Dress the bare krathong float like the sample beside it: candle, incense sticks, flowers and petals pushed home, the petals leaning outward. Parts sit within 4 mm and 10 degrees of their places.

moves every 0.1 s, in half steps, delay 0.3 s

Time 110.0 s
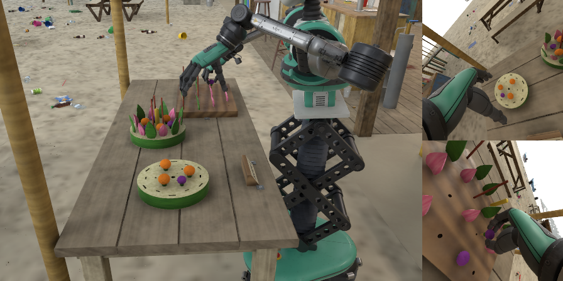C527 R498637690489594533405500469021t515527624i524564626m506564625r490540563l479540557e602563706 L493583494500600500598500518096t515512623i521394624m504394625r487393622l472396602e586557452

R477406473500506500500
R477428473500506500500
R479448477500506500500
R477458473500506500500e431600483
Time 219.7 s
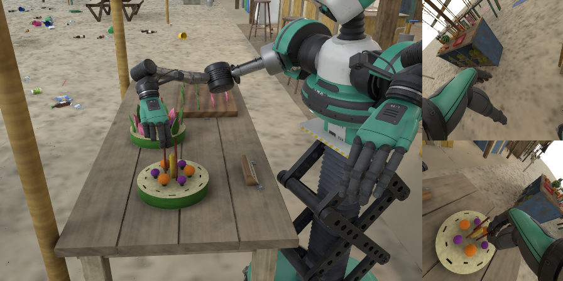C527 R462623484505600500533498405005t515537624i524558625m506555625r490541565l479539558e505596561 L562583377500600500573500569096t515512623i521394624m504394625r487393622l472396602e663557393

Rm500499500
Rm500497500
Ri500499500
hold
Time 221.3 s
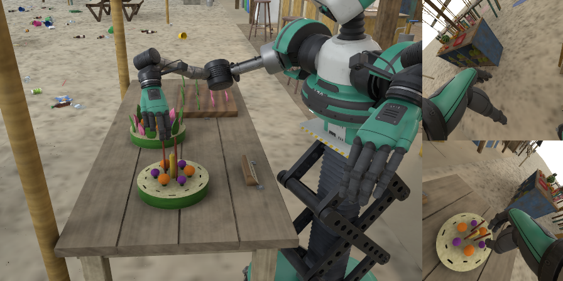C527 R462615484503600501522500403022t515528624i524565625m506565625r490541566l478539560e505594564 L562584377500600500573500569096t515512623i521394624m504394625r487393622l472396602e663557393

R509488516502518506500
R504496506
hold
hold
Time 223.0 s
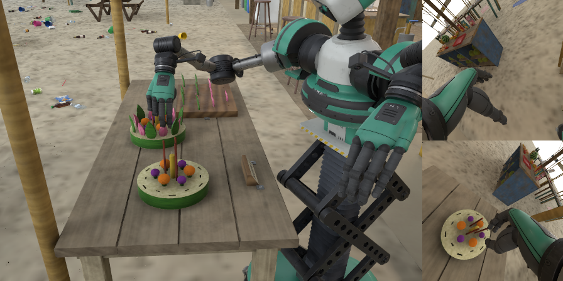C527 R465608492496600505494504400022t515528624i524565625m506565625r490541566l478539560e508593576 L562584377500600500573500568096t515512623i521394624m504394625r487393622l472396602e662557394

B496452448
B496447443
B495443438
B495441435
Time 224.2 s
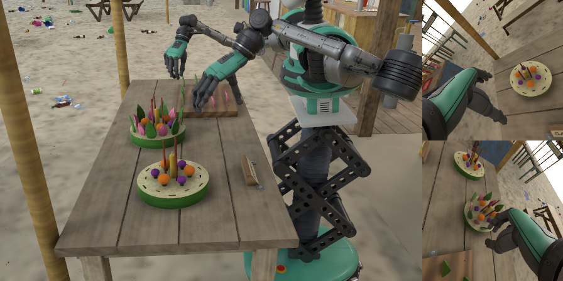C527 R465608615498600505450504413022t515528624i524565625m506565625r490541566l478539560e541593671 L501583470500600500596500529096t515512623i521394624m504394625r487393622l472396602e598557438

B500490488
hold
hold
hold
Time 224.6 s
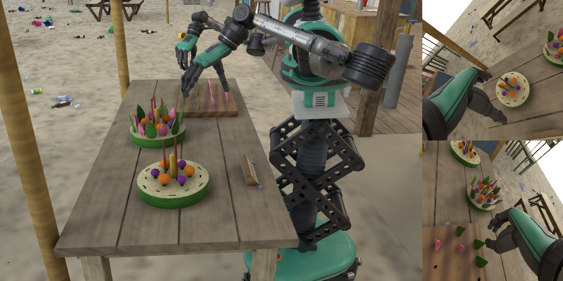C527 R473608641499600505442504419022t515528624i524565625m506565625r490541566l478539560e554593689 L494583493500600499598500519096t515512623i521394624m504394625r487393622l472396602e587557452

hold
hold
R514504512504516502500t500501500
R525512517508530504500
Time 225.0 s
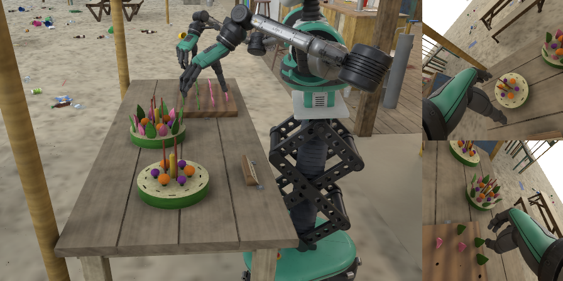C527 R473608641499600506441504419022t515528624i524565625m506565625r490541566l478539560e555593690 L493584493500600500598500518096t515512623i521394624m504394625r487393622l472396602e587557452

R527524517510536504500
R520534513510538502500
R512542510510538500500
R506544508510536500500
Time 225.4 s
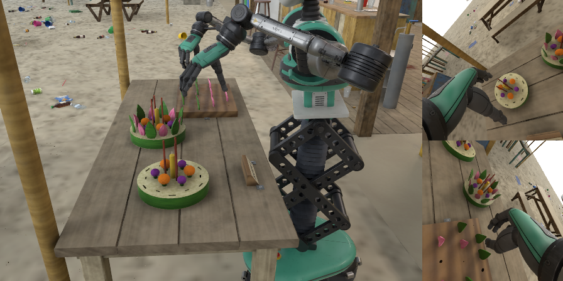C527 R476609644498600509433506426021t515529624i524565625m506565625r490541566l478539560e559593692 L493584493500600500598500518096t515512623i521394624m504394625r487393622l472396602e587557453

R504544506510536500500
R502542504512536500500
R502544502512536500500
R500544500510538498500
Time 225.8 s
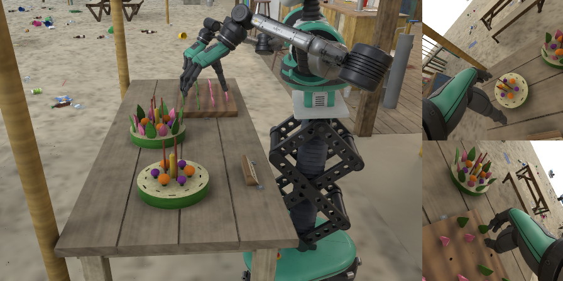C527 R479618647501599517416510447021t515529624i524565625m506565625r490541566l478539560e565595695 L493583493500600500598500518096t515512623i521394624m504394625r487393622l472396602e587557453

R500544498510536498500
R498544500510534496500
R498542500508528496500
R500536500506520498500
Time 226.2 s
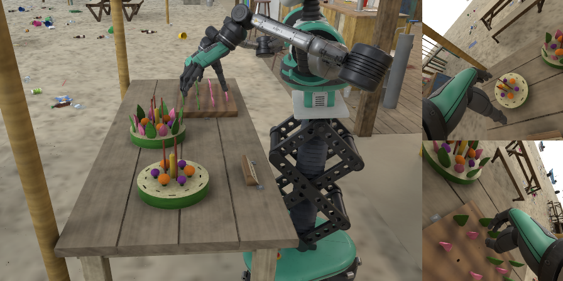C527 R480627648507597523405514473021t515529624i524565625m506565625r490541566l478539560e564598693 L493583493500600500598500518096t515512623i521394624m504394625r487393622l472396602e587557453

R500520500
hold
hold
hold
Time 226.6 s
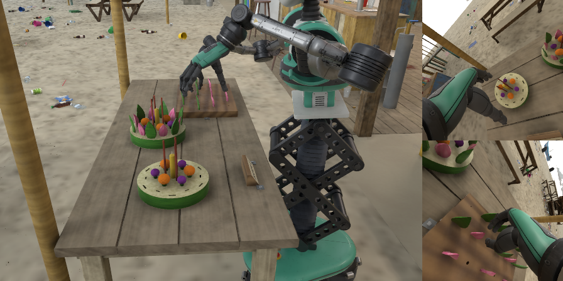C527 R480636648515595527402517494021t515529624i524565625m506565625r490541566l478539560e561602689 L493584493500600500598500518096t515512623i521394624m504394625r487393622l472396602e587557453

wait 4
R500500500
R500502498
hold
R500500498
hold
hold
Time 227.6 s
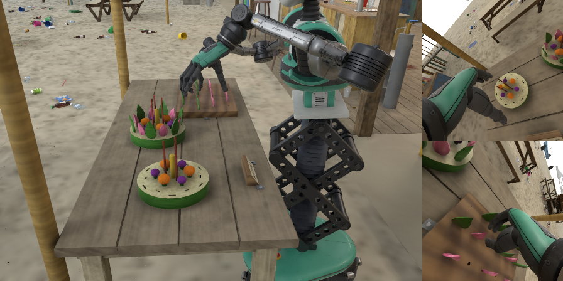C527 R480637648515595527402517495021t515529624i524565625m506565625r490541566l478539560e561602689 L493583493500600500598500518096t515512623i521394624m504394625r487393622l472396602e587557453

R504508498498500498500
R508518496
R510528496498500498500
R510532498t500503500i500498500m500498500
R508530500t500502500i500499500m501500500
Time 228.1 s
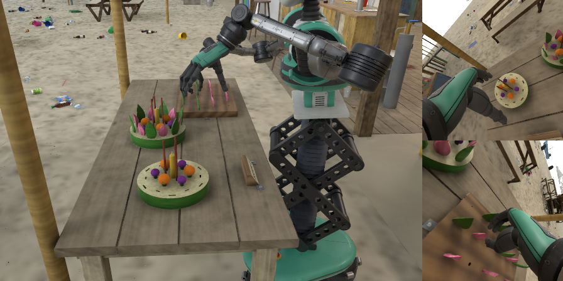C527 R480638647515595527402517495021t515529624i524565625m506565625r490541566l478539560e561603688 L493583493500600500598500518096t515512623i521394624m504394625r487393622l472396602e587557453

R506524500t501506499i499498500m500498500r500500498l501500498
R504514500t500500499i500499500m500500501r500499500l501500500
Rt500504499i500498500m500498500r500500499l500500499
Rt500499501r500500501l500500501
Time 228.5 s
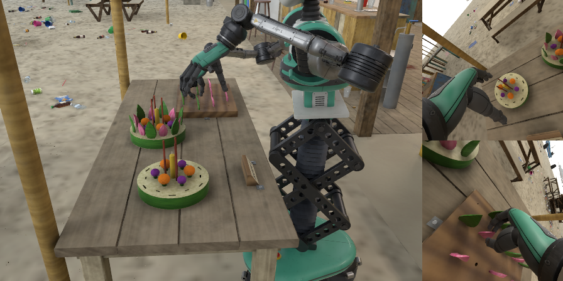C527 R482644647516595526402518495018t515531624i524564625m506564625r490541566l478539560e563604689 L493583493500600500598500518096t515512623i521394624m504394625r487393622l472396602e587557453

Rt500501500
Rt500503499i500498499m500497499r500500498l500500498
Rt500503500i500496500m500495500r500500501l500500501
Rl500500501
Ri500497501m500496501
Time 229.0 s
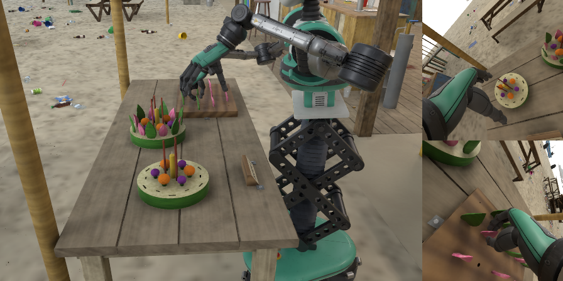C527 R482646647516595526402518495014t515533624i524562625m507563625r490540566l479539559e564605689 L493583493500600500598500518096t515512623i521394624m504394625r487393622l472396602e587557453

Rt500503500i500496500m500496500
R500500500i500495500m500495500
Rt500504500i500494500m500497500
Rt500501500i500499500m500499500
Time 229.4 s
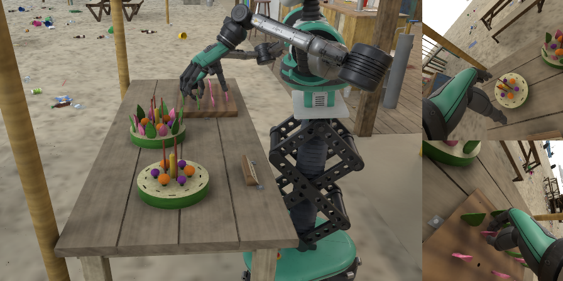C527 R482646647516595526402518495007t515536624i524558625m507558625r490540566l479539560e564605689 L493583493500600500598500518096t515512623i521394624m504394625r487393622l472396602e587557453

Rt500506498i499498498m499498498r500500498l500500498
Rm499497498r500500497
Rt500507498i499496499m500496498l501500497
Rr500500497
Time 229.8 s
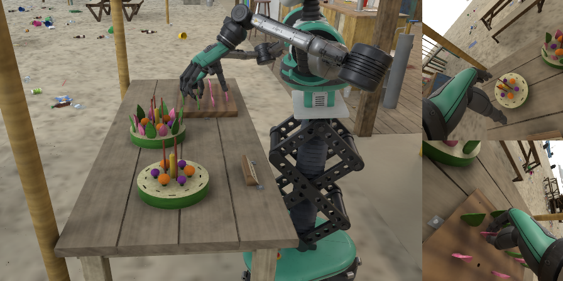C527 R482646647516595526402518495003t515536625i524555626m507555626r490540566l479539560e564605689 L493583493500600500598500518096t515512623i521394624m504394625r487393622l472396602e587557453

Rm500496499r499500497l501501497
hold
R500498500r500501497
R500488500t501507498r500501498l500501498
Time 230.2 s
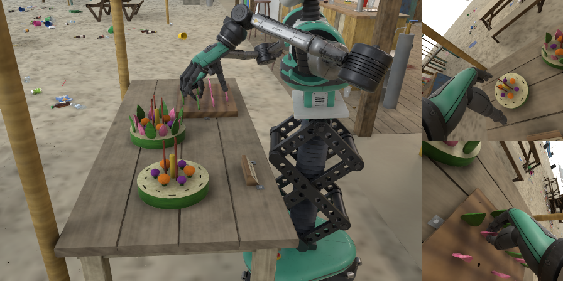C527 R482646647516595526402518495002t515537624i524555626m507555625r491540563l479539557e564605689 L493583493500600500598500518096t515512623i521394624m504394625r487393622l472396602e587557453

R500474500
R500462500
R500454500
R500440500
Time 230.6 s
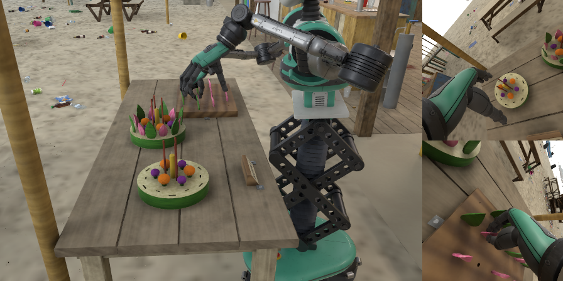C527 R482645647516595526402518495002t515537624i524554626m506554626r490541560l479540554e564605689 L493584493500600500598500518096t515512623i521394624m504394625r487393622l472396602e587557453

R498422500e478472503
R496408500500502500500
R492398502500506500500
R486396499500510500500
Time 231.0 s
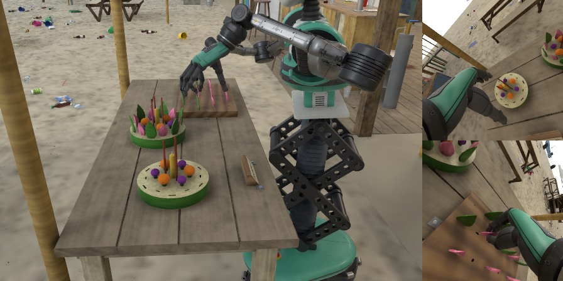C527 R482635647516595526402518495002t515537624i524554626m506554626r490541559l479541553e562602689 L493583493500600500598500518096t515512623i521394624m504394625r487393622l472396602e587557453

R478396501502512500500
R466404501502518498500e443438482
R456414498500524500500e446418486
R450436500500528500500e455416484
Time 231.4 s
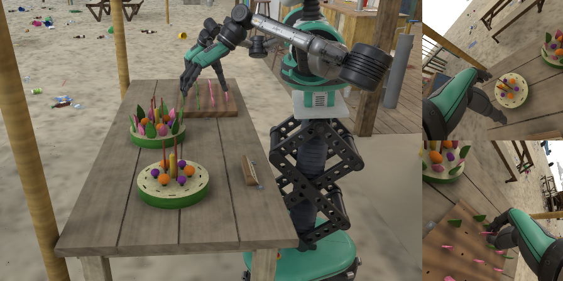C527 R480614647516595525402517499002t515537624i524554626m506554626r490541559l479541553e554596688 L493583493500600500598500518096t515512623i521394624m504394625r487393622l472396602e587557453

R452460500500528500500e463436479
R470480501502518502500e479464485
hold
hold
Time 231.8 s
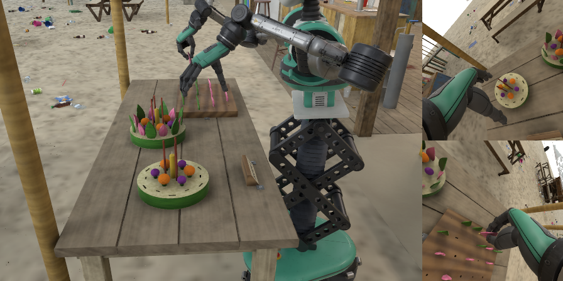C527 R472596646521595522403518515002t515537624i524554626m506554626r490541559l479541553e543581684 L493584493500600500598500518096t515512623i521394624m504394625r487393622l472396602e587557453

hold
hold
B500501501
B500505505
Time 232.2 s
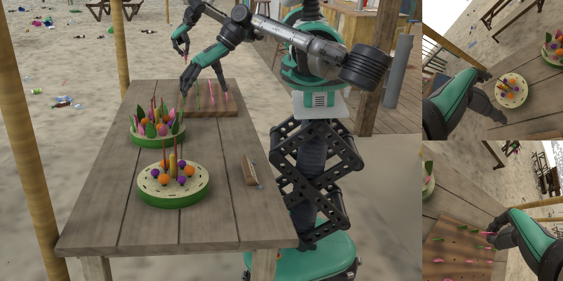C527 R468594647522595522404517522002t515537624i524554626m506554626r490541559l479541553e540576682 L493584493500600500598500518096t515512623i521394624m504394625r487393622l472396602e587557453

B500512513
B500521523
B500530532
B500538540
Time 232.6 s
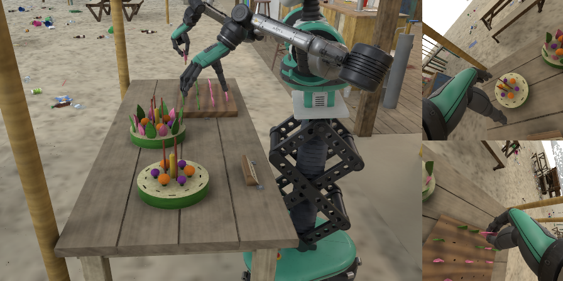C527 R467594646522595521404517522002t515537624i524554626m506554626r490541559l479541553e539576681 L494583493500600500598500519096t515512623i521394624m504394625r487393622l472396602e587557452

B500545547
R500498496 B499550553
B498553558
B498556561
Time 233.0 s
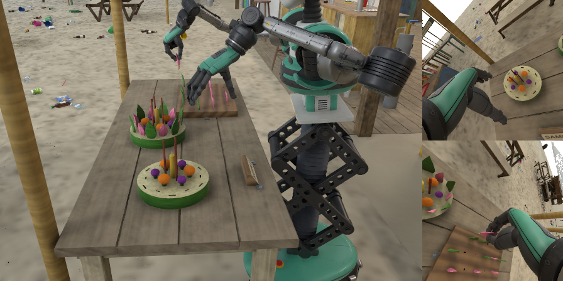C527 R460594622520595523402517513002t515537624i524554626m506554626r490541559l479541553e529576664 L500583472500600499596500527096t515512623i521394624m504394625r487393622l472396602e597557440

B498558563
B498558562
B498556561
B499553558
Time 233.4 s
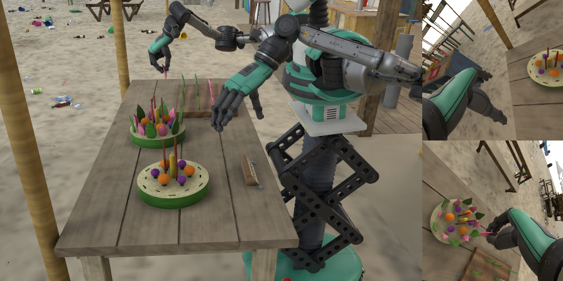C527 R452594576516595526402517497002t515537624i524554626m506554626r490541559l479541553e513576629 L516583435500600500590500543096t515512623i521394624m504394625r487393622l472396602e617557420

B499549553
B499544547
B499537540
B500529532
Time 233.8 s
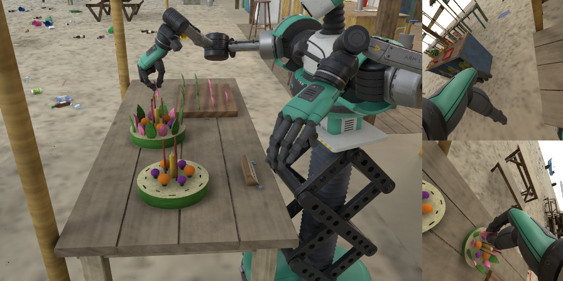C527 R452594526511595529404517479002t515537624i524554626m506554626r490541559l479541553e502576589 L541584398500600500581500559096t515512623i521394624m504394625r487393622l472396602e643557402

B500521523
B500512513
hold
hold
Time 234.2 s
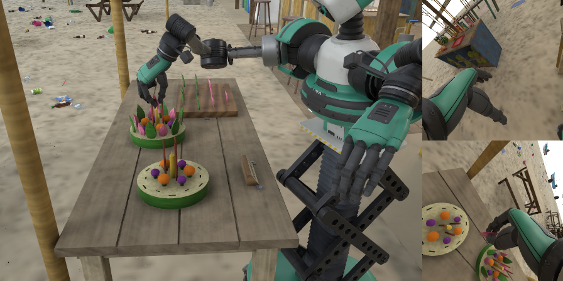C527 R458594492507595530407517467002t515537624i524554626m506554626r490541559l479541553e500576562 L562584376500600500573500568096t515512623i521394624m504394625r487393622l472396602e662557393

R498500506498500498500
hold
hold
R482502487500514500500
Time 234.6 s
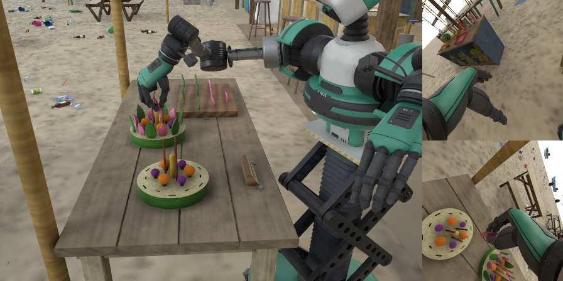C527 R459594487506595530408517465002t515537624i524554626m506554626r490541559l479541553e500576557 L565584374500600500572500570096t515512623i521394624m504394625r487393622l472396602e666557392

R461510481500526500500
R451536478500530500500
R455562478500530502500
R465582485500524502500
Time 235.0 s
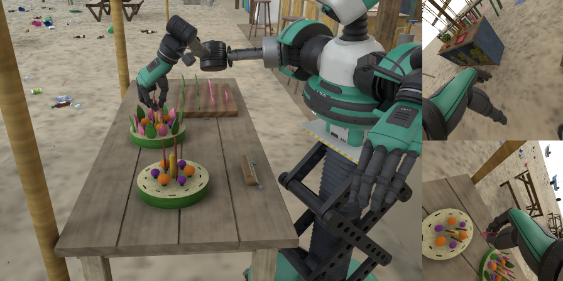C527 R458594486508595529407518469002t515537624i524554626m506554626r490541559l479541553e499576555 L565584374500600500572500570096t515512623i521394624m504394625r487393622l472396602e666557392

R476592491500516502500
R484596495500510502500
R490594496500506502500e508534498
R494584496e508528502
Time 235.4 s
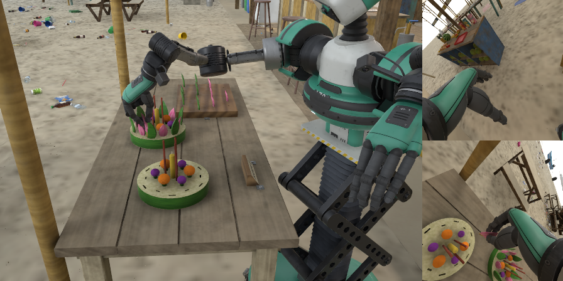C527 R449606482514595527402518489002t515537624i524554626m506554626r490541559l479541553e499579547 L565584374500600500572500570096t515512623i521394624m504394625r487393622l472396602e666557392

R498572498e506526502
R500556498
R500538500
R500520500
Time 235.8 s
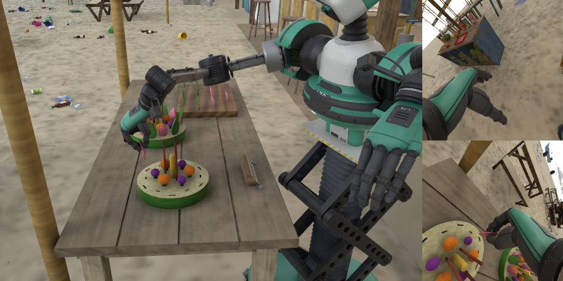C527 R446625481515595527402517494002t515537624i524554626m506554626r490541559l479541553e501586546 L565583374500600500572500570096t515512623i521394624m504394625r487393622l472396602e666557392

R500506500498502500500
hold
R502498500500500500500
hold
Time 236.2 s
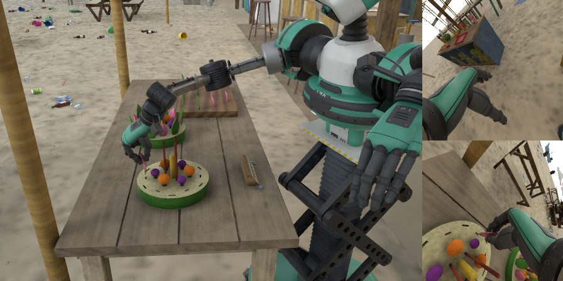C527 R446635481515595527402517494002t515537624i524554626m506554626r490541559l479541553e502590546 L565583374500600500572500570096t515512623i521394624m504394625r487393622l472396602e666557392

R500500502
hold
hold
hold
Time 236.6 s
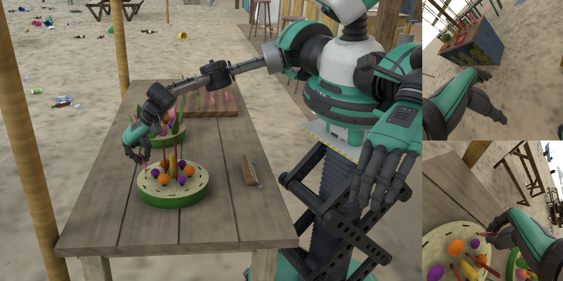C527 R446635481515595527402517494002t515537624i524554626m506554626r490541559l479541553e502590546 L565583374500600500572500570096t515512623i521394624m504394625r487393622l472396602e666557392

hold
hold
hold
R500498502
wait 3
R500508496498498498500
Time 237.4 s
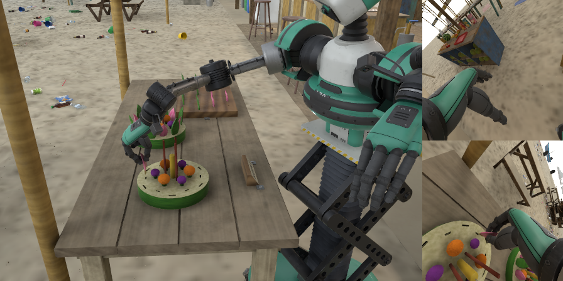C527 R446635481515595527402517494002t515537624i524554626m506554626r490541559l479541553e502590546 L565584374500600500572500570096t515512623i521394624m504394625r487393622l472396602e666557392

R500514494494496494500
R498514496
R498508502
R498506504
R498506504
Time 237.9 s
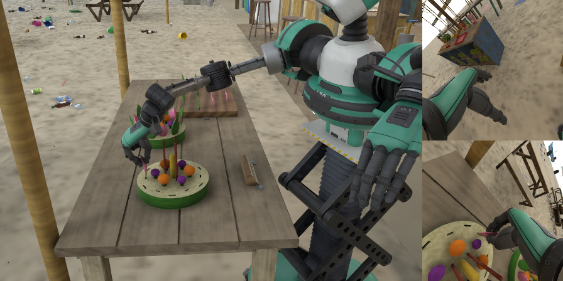C527 R446636481517595525402520492002t515537624i524554626m506554626r490541559l479541553e502591546 L565584374500600500572500570096t515512623i521394624m504394625r487393622l472396602e666557392

R498506504
R500506504
R500508502
R500512500
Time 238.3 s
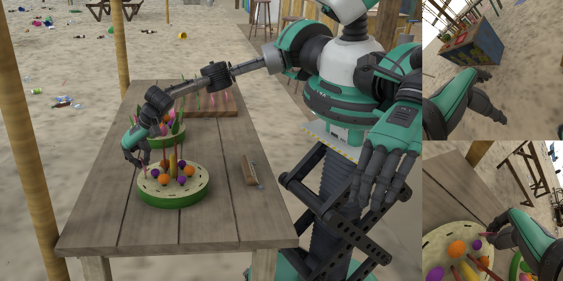C527 R446638481517595524402520492002t515537624i524554626m506554626r490541559l479541553e502591546 L565583374500600500572500570096t515512623i521394624m504394625r487393622l472396602e666557392

R502514498
R502514498
R502514498
R502514500
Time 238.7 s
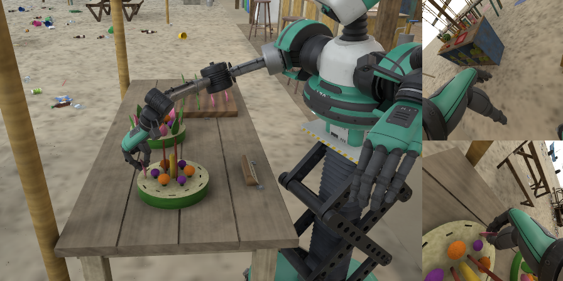C527 R446640481517595525402520492002t515537624i524554626m506554626r490541559l479541553e503592547 L565583374500600500572500570096t515512623i521394624m504394625r487393622l472396602e666557392

hold
hold
hold
hold
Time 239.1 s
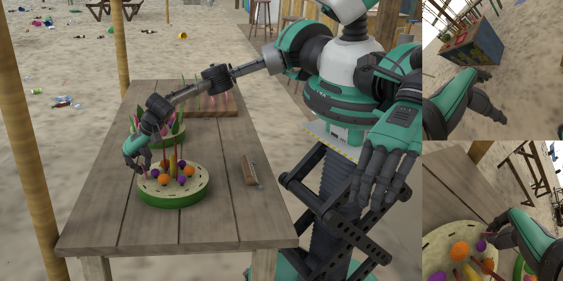C527 R446643481517595524402520492002t515537624i524554626m506554626r490541559l479541553e503593546 L565583374500600500572500570096t515512623i521394624m504394625r487393622l472396602e666557392

hold
R500498500t501503499i500498499m500499499
Rt500499500i500499500m500499500
R500496500i500501500m500501500
Rt500499500i500502500m500502500
Rt500498500i500503500m500503500
Rt500497500i500503500m500503500
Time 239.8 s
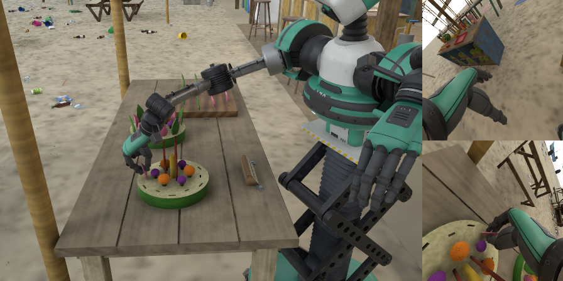C527 R446643481517595525402520492003t515537625i524555626m507555626r490541559l479541553e503593546 L565584374500600500572500570096t515512623i521394624m504394625r487393622l472396602e666557392

Rt500494500i500508500m500507500r500500502l500500502
Rt500496500i500506500r500498503l500499504
R496486500r500498503
R492462500r500499503l501498503
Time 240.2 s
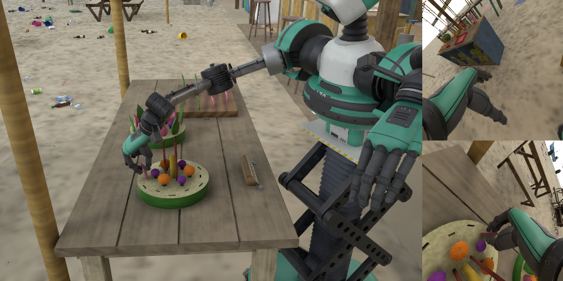C527 R446643481517595524402520492008t515534625i524557626m507557626r490541559l479541553e503593546 L565583374500600500572500570096t515512623i521394624m504394625r487393622l472396602e666557392

R492434502l501499503
R496412504r500500502l500500502e488460502
R512398510500496500500l500500501
R533396515502490500500r500501501
